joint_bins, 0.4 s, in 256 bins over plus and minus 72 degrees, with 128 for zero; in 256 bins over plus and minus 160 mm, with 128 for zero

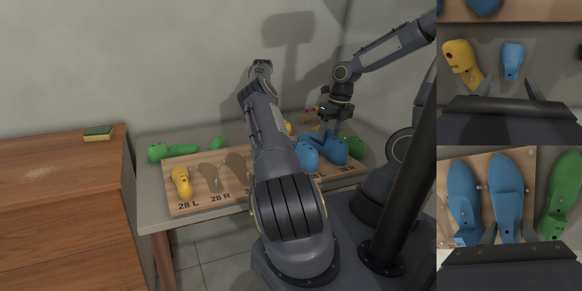R joints -4 7 -7 122 -18 51 18, 349 -238 79, 2 10 -99, -18 -98 -10, 52. L joints -28 82 25 19 -43 87 -158, 628 -128 61, 10 -3 -99, 26 96 -1, 69. Torso joints 404. Base. Camera -195 458 499, 79 -38 -49, -45 -89 -3

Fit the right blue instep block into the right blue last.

128 128 128 130 127 126 129 97 131 129 127 138 128 119 131 160 128 128 128 128
